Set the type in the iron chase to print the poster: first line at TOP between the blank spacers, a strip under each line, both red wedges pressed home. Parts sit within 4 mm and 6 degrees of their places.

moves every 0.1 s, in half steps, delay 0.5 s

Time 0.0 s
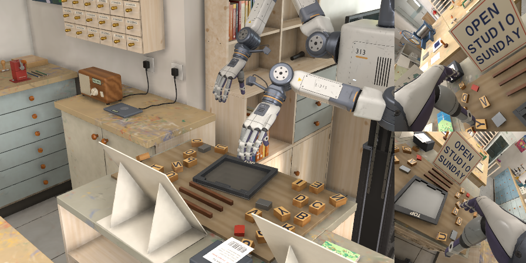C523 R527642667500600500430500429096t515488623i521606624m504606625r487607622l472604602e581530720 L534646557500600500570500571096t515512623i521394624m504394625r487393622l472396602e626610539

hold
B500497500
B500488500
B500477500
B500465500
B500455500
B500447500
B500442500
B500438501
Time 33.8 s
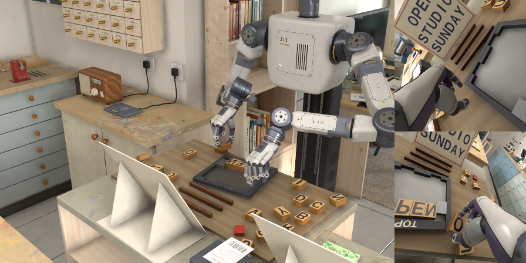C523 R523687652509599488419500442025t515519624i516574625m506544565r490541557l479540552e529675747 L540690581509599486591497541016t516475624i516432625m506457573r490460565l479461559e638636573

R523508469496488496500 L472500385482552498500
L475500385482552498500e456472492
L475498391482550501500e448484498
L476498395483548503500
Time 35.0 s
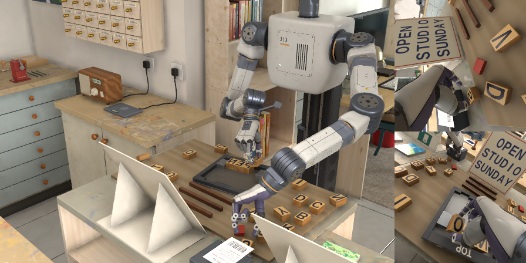C523 R544688625522596485443500418025t516519624i516574625m506545563r490542556l478542551e531678727 L524691517485588456586490450023t515479625i515427626m506457574r490460566l479461560e613625571

hold
R500504500 L500506500
R500508500 L500514500501500501500
R501514501 L501528499
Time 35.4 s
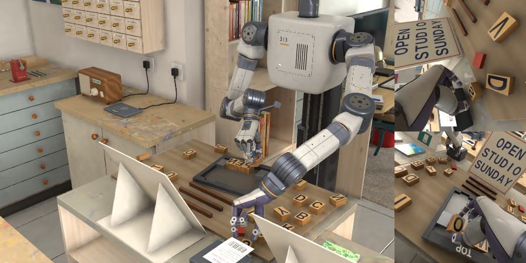C523 R544688626522596485443500418025t516519624i516574625m506545563r490542556l478542551e531678727 L524691515483588455585490448023t515479625i515427626m506457574r490460566l479461560e611626572

R499518501 L501538499
R497514503 L500536500
R496506501501500501500 L501522499t500494500i500505500
R500504500506500509500 L501510499
R503506497511500517500 Lt500494500i500506500
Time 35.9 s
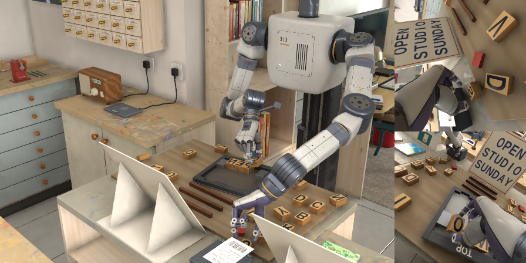C523 R544689626522596485443500418025t516519624i516574625m506545563r490542556l478542551e531678727 L524693515482588455585491448023t515479625i515427626m506457574r490460566l479461560e609627573

R509510494518500527500 L500502500t500499500i500501500
R511512492522500531500 Lt500493498i500507498m500500499r500500499l500500499
R510514493518500524500 L500498500t501487496i501514496m500500497r500500497l501500497
R507514496 L500490500t501482495i502518495
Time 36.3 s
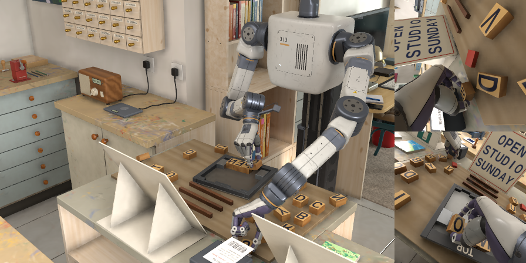C523 R543691626521597486443500418025t516519624i516573625m506545563r490542556l478542551e531678728 L524699515482588456585491448019t515477625i515429626m506457574r490460566l479461560e606629575

R501512499503500503500 L503466503t502483495m500500497r500500497l501499497
Rt501513498i500488498 L504442510499500501500m500500497r500500497l501500497
R501502501t500504499i500496499 L511438526496494504500m500500497l501500498e584472466
R503502500t500499500i500501500 L519448543494490506500m500500497r500500497l500500498
